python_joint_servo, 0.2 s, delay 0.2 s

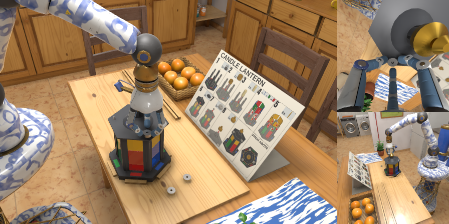R joints 58 23 2 98 1 61 -36, 317 -378 213, 2 3 -100, 93 -36 0, 27, tips 0 -22 147, 19 11 146, -19 11 147. Torso joints 499. Base. Camera -147 -806 763, 63 48 -61, 62 -78 3
arm.servo_j([1.015, 0.397, 0.032, 1.703, 0.021, 1.060, -0.632])
arm.gripper.move(0.027)
arm.move_thumb(0.000, -0.022, 0.147)
arm.move_index(0.019, 0.011, 0.146)
arm.move_middle(-0.019, 0.011, 0.147)
torso.move(0.499)
base.move(0.000, 0.000, 0.000)

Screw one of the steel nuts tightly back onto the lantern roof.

arm.servo_j([1.016, 0.407, 0.030, 1.714, 0.022, 1.040, -0.633])
arm.gripper.move(0.022)
arm.move_thumb(0.000, -0.018, 0.147)
arm.move_index(0.016, 0.009, 0.146)
arm.move_middle(-0.015, 0.009, 0.147)
